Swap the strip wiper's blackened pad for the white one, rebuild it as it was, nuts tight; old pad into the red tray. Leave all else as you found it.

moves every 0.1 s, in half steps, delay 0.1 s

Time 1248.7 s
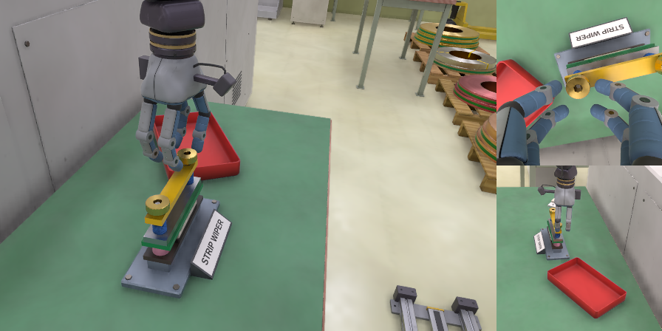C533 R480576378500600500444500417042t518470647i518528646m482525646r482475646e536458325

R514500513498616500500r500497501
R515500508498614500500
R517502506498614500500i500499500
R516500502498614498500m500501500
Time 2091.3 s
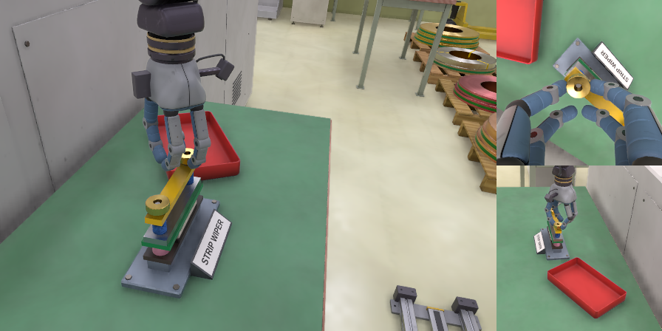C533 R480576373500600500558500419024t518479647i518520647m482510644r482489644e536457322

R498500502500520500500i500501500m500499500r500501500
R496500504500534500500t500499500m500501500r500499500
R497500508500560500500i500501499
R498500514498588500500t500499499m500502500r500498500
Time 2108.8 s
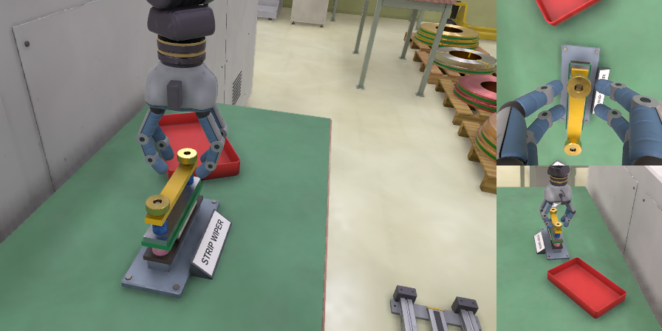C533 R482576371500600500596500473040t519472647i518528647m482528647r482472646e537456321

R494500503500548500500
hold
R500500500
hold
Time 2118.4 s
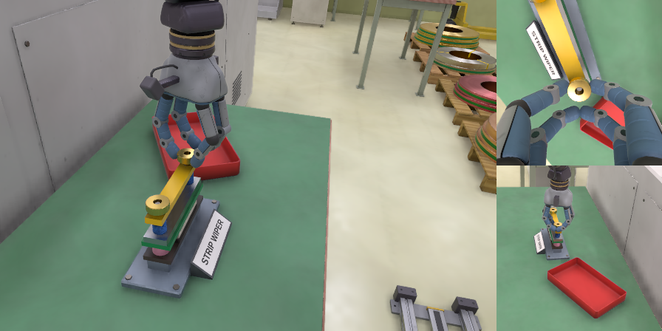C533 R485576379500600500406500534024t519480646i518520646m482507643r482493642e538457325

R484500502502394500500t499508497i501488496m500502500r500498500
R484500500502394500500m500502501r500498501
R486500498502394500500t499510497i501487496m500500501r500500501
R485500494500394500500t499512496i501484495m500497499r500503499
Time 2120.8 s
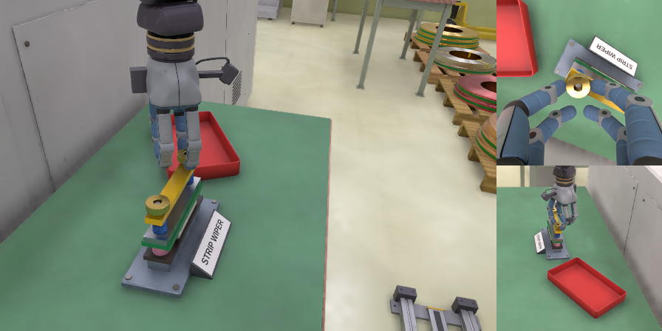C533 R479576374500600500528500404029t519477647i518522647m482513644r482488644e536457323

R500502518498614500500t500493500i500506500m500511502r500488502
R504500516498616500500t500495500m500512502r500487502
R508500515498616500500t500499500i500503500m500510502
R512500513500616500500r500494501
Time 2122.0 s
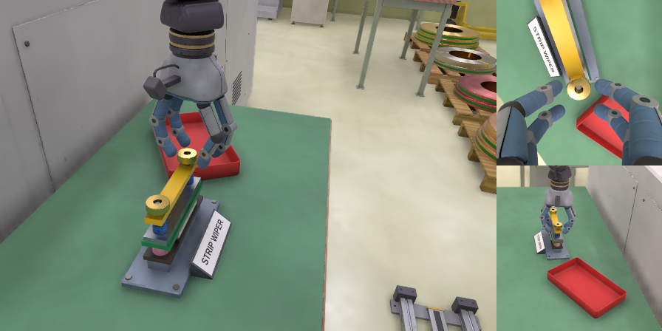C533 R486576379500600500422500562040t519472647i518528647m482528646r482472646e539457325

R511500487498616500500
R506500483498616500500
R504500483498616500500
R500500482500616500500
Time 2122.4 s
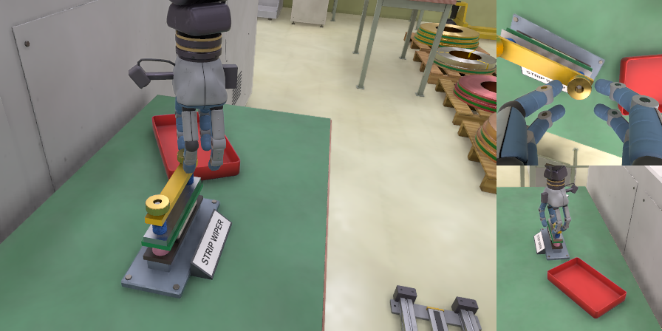C533 R488576376500600500491500600040t519472647i518528647m482528646r482472646e540455323

R498500482500616500500
R494500483498616500500
R490500485498616500500
R486502487498616498500
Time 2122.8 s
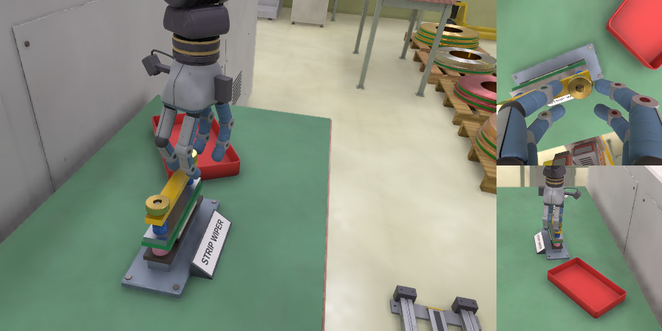C533 R487576373500600500566500575040t519472647i518528647m482528646r482472646e540455321

R485500490500616498500
R483500496500616500500
R484500498500616500500
R482500500498616500500
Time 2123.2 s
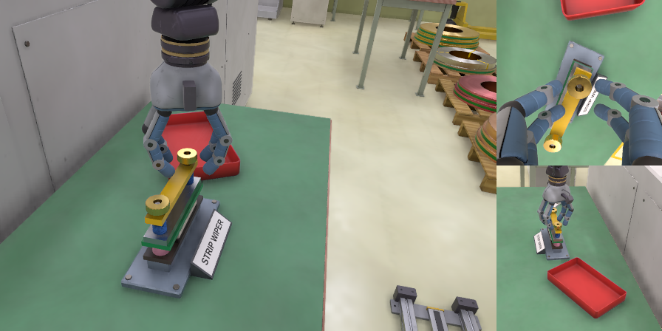C533 R483576372500600500600500503040t519472647i518528647m482528646r482472646e538455321

R482500502498616500500
R488500503500592500500
R494502503500548500500
R498500500500514500500
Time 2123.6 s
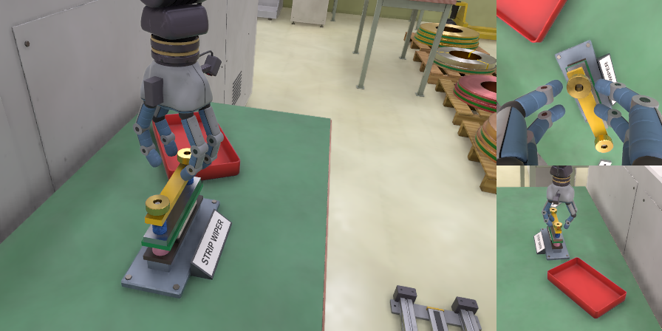C533 R481576372500600500584500445040t519472647i518528647m482528646r482472646e537456321

hold
hold
Rt500505500i500496500m500497500r500503500
Rt500506500i500495500m500495500r500507500
Rt500506500i500495500r500505500
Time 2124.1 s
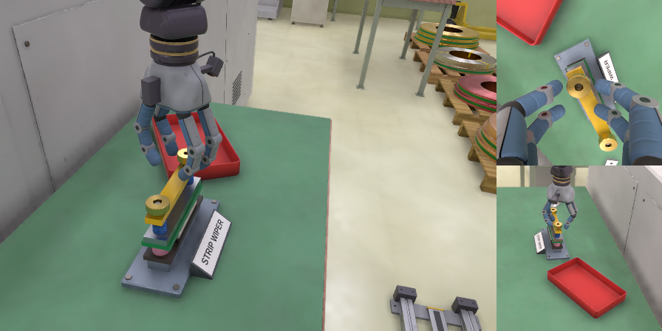C533 R481576372500600500583500445036t519474647i518526647m482527646r482473646e537456321

Rt500506500i500495500m500495500r500505500
Ri500495500m500495500r500505500
Rt500501499m500495500
Rt500504498i500495498m500497499r500503499
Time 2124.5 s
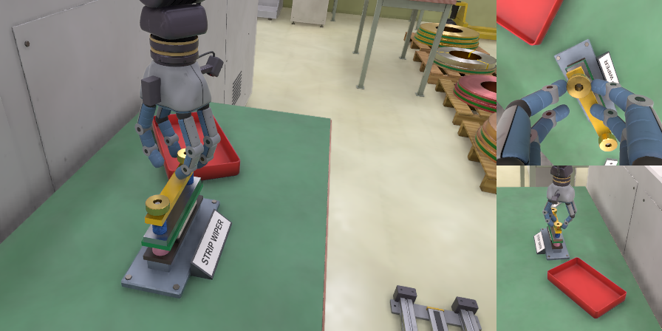C533 R481576372500600500583500445027t519479647i518522647m482521646r482480646e537456321

Rt500509497i500489496m500492497r500508497
Rt500514495i500483493m500487494r500513494
Rm500488495r500512495
R502500500500496500500t500514495i500483494m500491497r500509497
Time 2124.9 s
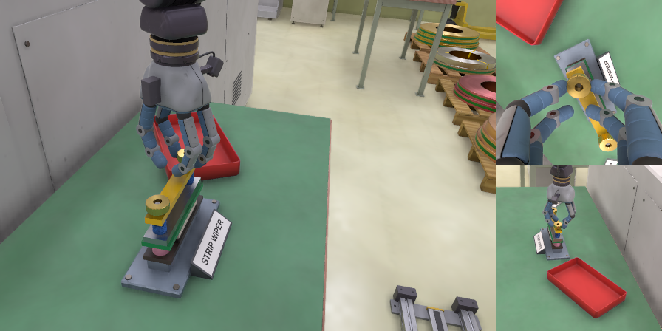C533 R481576372500600500583500445024t519480647i518520646m482511643r482490643e537456322

R504500500500486500500m500496499r500504499
R506498499500468500500i500483494m500498500r500502500
R508498497500450500500
R512500497500426500500t500512496i500484495m500499500r500501500
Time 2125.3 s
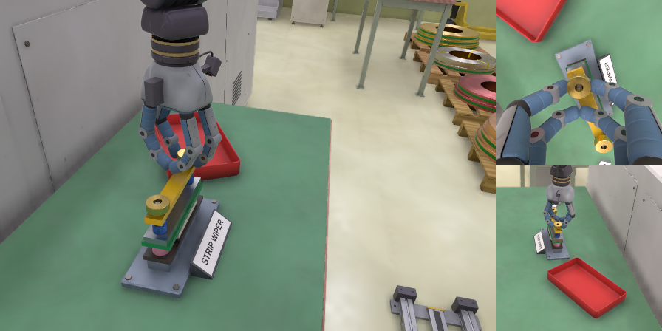C533 R481576372500600500591500458024t519480646i518520646m482507642r482493642e537456321

R516500498502402500500t499511496i500486495m500501500r500499500
R518500500502388500500t499510497i500487496m500502501r500498501
R518500500500382500500i500488496m500503501r500498501
R517498506500382500500t499509497r500498501
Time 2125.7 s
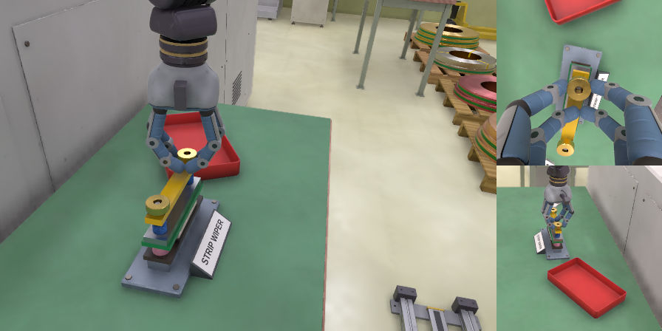C533 R484577371500600500597500524024t519480647i518520646m482508642r482492642e539455321

R514498513502380502500
R510500515502380502500
R508500515500382500500i500488497m500501501r500498501
R508500515500382498500
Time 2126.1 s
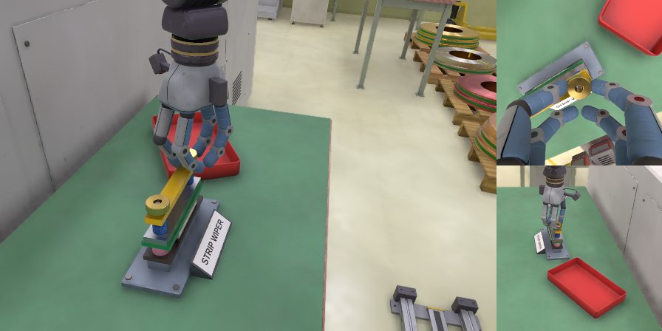C533 R487576374500600500548500588024t519481647i518521646m482510643r482491643e540455322

R502500518502380500500i501487496r500499500
R500500516502380500500
R498500516500382500500i501488496
R492500515500382500500t499507498i501490497m500501500r500498501
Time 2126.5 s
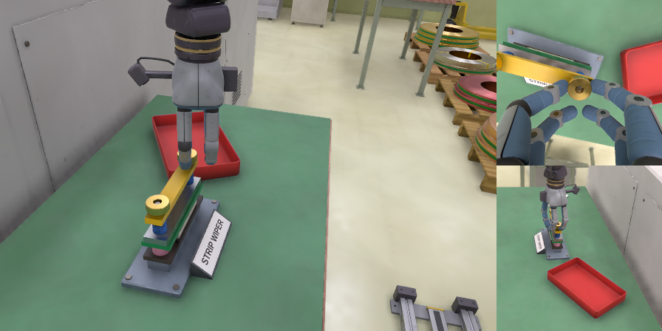C533 R488576377500600500477500597024t519481647i518521647m482511644r482490643e540455323

R490500515500380500500t499508498i501488496r500499500
R487500512502380500500t499507498i501490497r500498501
R485500508502380502500t500506498i501491497m500502501
R483498506502382502500t499507497i501490497m500501500
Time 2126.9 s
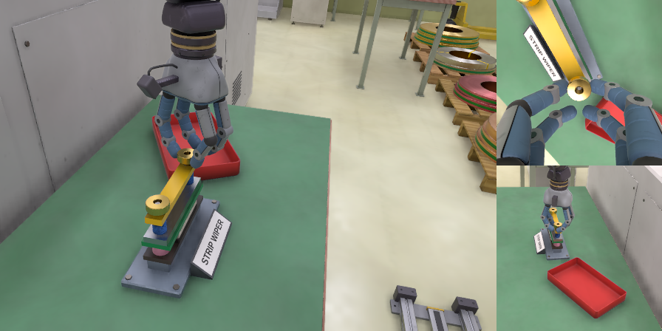C533 R485576380500600500408500540024t519480647i518521647m482512644r482488644e538457325

R482500502500382500500t500505498i501493498m500504501r500496501
R482500500502380500500t499505499i501494498
R481500496502380500500t499508498i501492498m500501500r500499500
R485500490502382500500t499507498i501492498
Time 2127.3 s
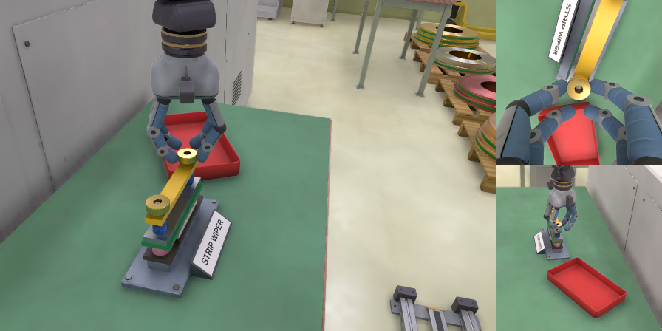C533 R482576380500600500409500460025t519479647i518521647m482515645r482485645e536458326

R486500487500382500500t499509497i501490497m500497499r500503499
R490498483500382500500t500507498i501492498m500499500r500501500
R490498483500382502500i501491497m500499500r500501500
R496500482500382502500t500509497i501490497m500499500r500502500
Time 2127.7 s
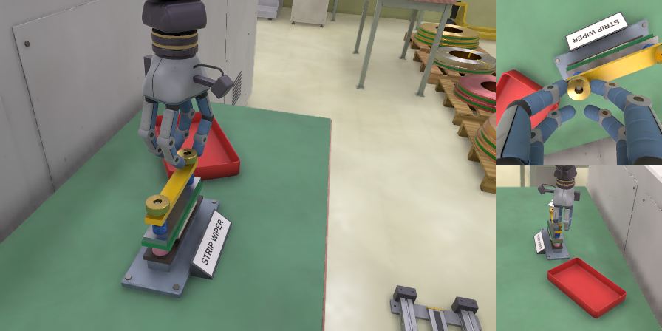C533 R479576377500600500467500405025t519480647i518520647m482513644r482487644e535458324

R500500482502380500500i501489497m500497499r500503499
R500500482502392500500t499510497i501489497
R502500486500416500500t499506498i501494498m500503501r500497501
R503500492500446500500i501494498
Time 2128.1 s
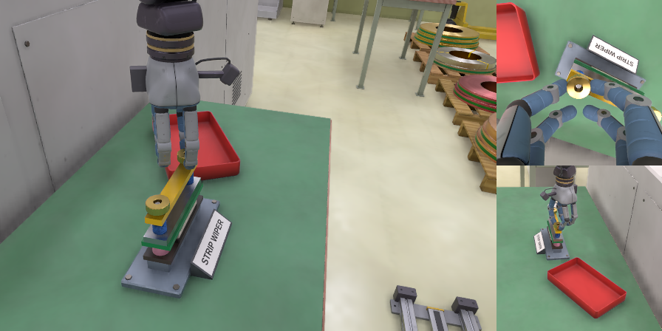C533 R479576374500600500543500410025t519479647i518520647m482511644r482489644e536457323

R502500496500474500500t499505498i501495498m500505501r500495501
R502500498i501495499m500503501
Rt500506498i501495498m500501500r500499500
Rt500507498i501493498m500499500r500501500
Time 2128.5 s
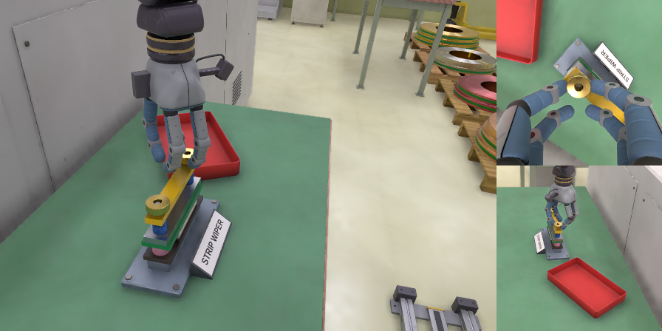C533 R480576373500600500558500419025t519479647i518520646m482516645r482484645e536457322

R500500500500504500500t500504499i501497499r500501500
R500500502500508500500t499500500i500501500m500499500
R498500502500520500500t500499500m500501500r500499500
R496500504500536500500i500501500m500502500r500498500
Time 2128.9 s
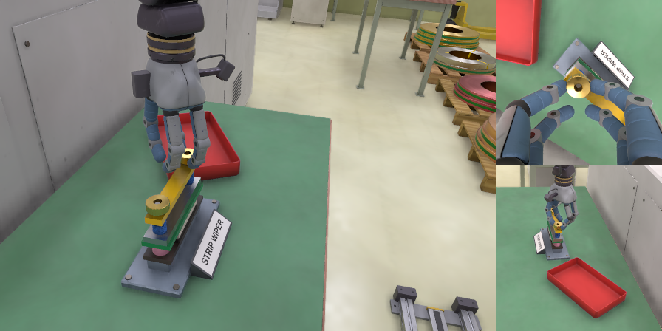C533 R479576373500600500552500415027t518478647i518521646m482515645r482485645e536457322

R497500508500558500500t500499500i500501500m500503500r500497500
R497500512498584500500t500499500i500502500m500503500
R500500516498602500500t500495499i500505500m500506500r500494500
R500500516500608500500t500494499i500506500m500508501r500491501
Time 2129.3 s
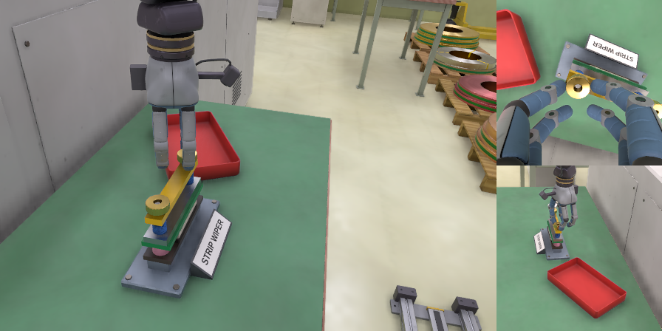C533 R479576375500600500511500401030t518476647i518523647m482518645r482483645e535457323

R504500516500608500500t500496499m500508501r500491501
R506500515498608500500m500506501r500493501
R510500515498610500500m500504501r500496501
R512500513498610498500
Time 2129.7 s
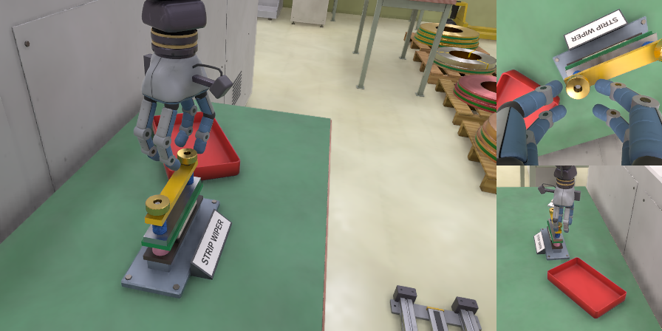C533 R480576379500600500432500427040t518472646i518528647m482527646r482473646e536458325

R515500508500608498500
R515502506500608500500
R516500502500610500500
R516500500498610500500
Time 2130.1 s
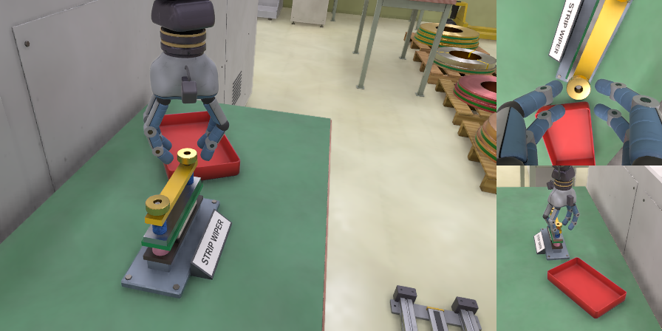C533 R483576380500600500401500485040t518472646i518528647m482528646r482472646e537458326

R516500498498608500500
R515500494500608500500
R515500490500610500500
R513500488500610500500
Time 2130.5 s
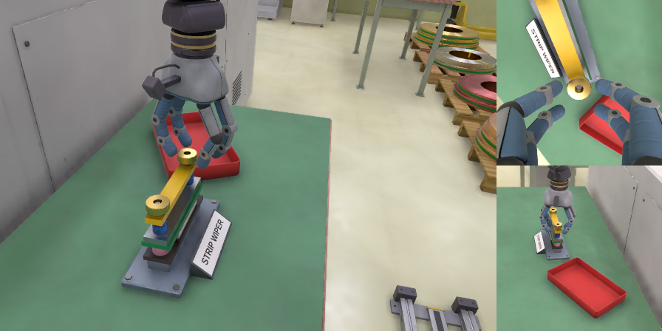C533 R486576379500600500424500565040t518472646i518528647m482528646r482472646e539456325

R509500487498610500500
R506500485498608500500
R503500488498586500500
R501500494500546500500
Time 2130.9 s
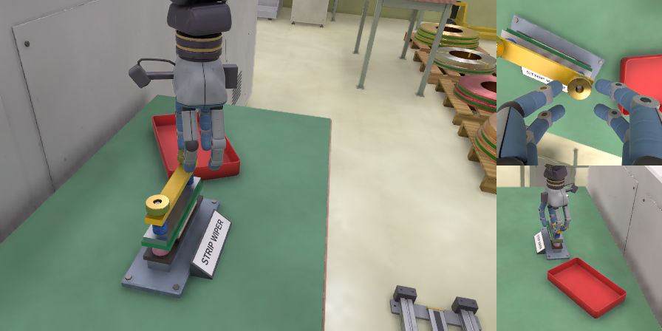C533 R488576376499600500485500599040t518472646i518528647m482528646r482472646e540455323

hold
hold
hold
Rt500503500i500497500m500497500r500503500
Rt500506500i500493500m500495500r500506500
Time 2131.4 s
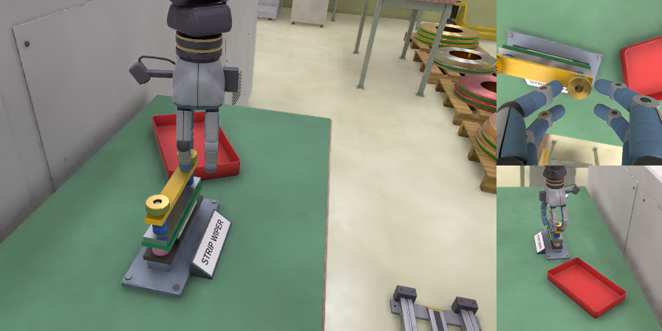C533 R488576376500600500491500600040t518472646i518528647m482528646r482472646e540455323

Rt500509500i500495500
Rt500504500i500495500m500495500
Rt500504500i500495500m500495500r500504500
Rt500499500m500495500r500504500
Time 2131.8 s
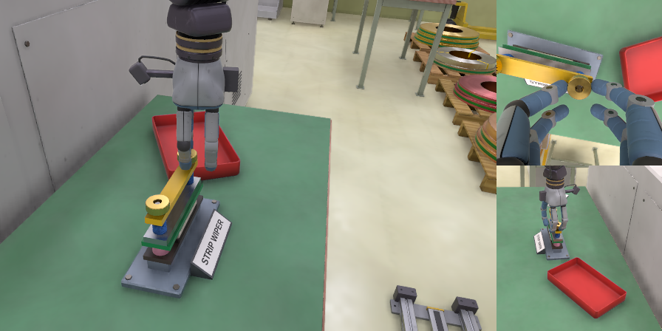C533 R488576376500600500491500600027t518479646i518522647m482521646r482478646e540455323

Rt500504499i500495498m500496499r500505499
Rt500508498i500489496m500491497r500510497
Rt500512496i500484494m500487495r500514495
hold
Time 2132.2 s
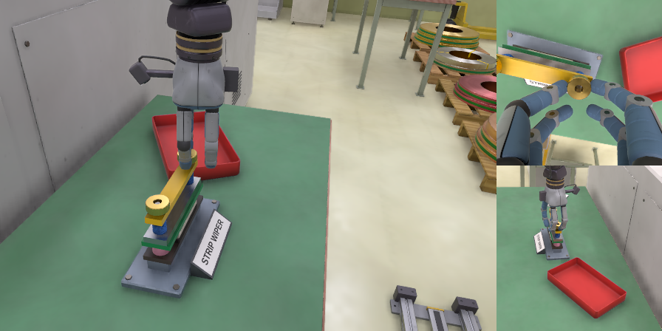C533 R488576376500600500491500600025t518480646i518521646m482515645r482485645e540455323

R500500500500494500500t500513496i500482494m500491497r500509497
R500500502500486500500
R498500504500470500500m500497499r500502499
R499500508500450500500t500511497i500484495m500499500r500501500
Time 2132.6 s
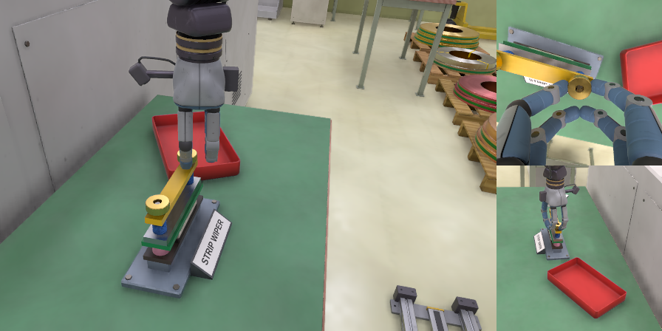C533 R488576377500600500481500598024t519481646i518521646m482507642r482494642e540455323

R495500511500426500500t500509497i500486496m500501501r500498501
R493500513502406500500t499508497i500488496m500503501r500496501
R491500513502392500500t499506498i500491498m500505502r500495502
R489500513502388500500t498505498i500494498m500506502r500494502
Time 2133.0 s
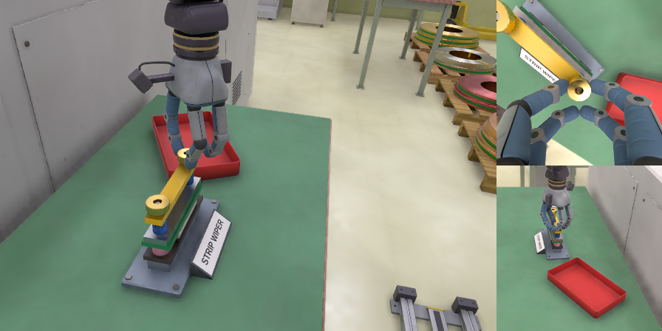C533 R486576378500600500436499577024t520480647i518521646m482508643r482491643e539456324

R485500508500388500500m500506502r500495502
R485500508502388500500
R482500504502386500500t500507498i501492498m500500499r500501500
R482500500502386500500t500510497i501487496m500495498r500505498
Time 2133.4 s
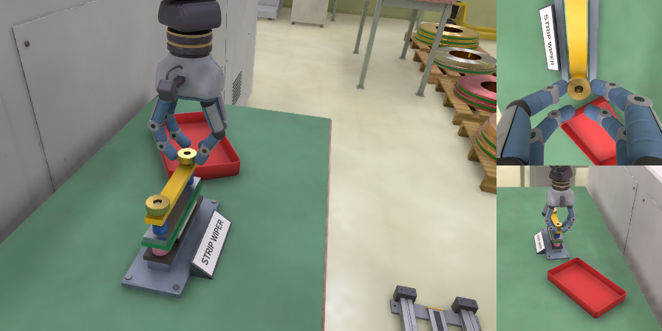C533 R484576380500600500400500509025t519480647i518521647m482514645r482486645e538457326

R482500498500388500500t500513496i501484495m500491497r500509497
R485500492500388500500m500492497r500508496
R485500490502388502500t499512496i501485495m500495498r500504498
R485498490502388502500t498509497i501489497m500501501r500498501
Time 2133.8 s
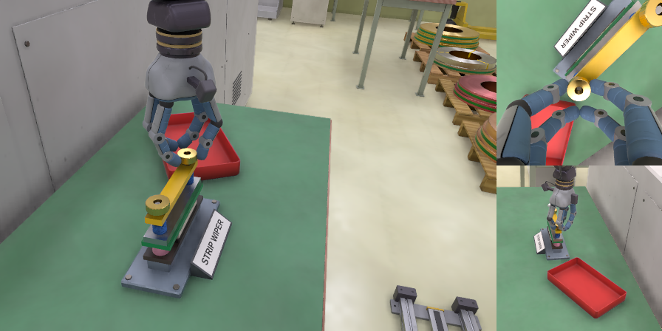C533 R480576379500600500430500429024t520480647i518520647m482507642r482493642e536458325

R490500485500388500500t499508497i501491497m500505502r500495502
R490500485500388500500t499506498i501494498m500506502r500494502
R496500482500388500500t499505498i501495498m500507502r500493502
R500500482502388502500i501495499
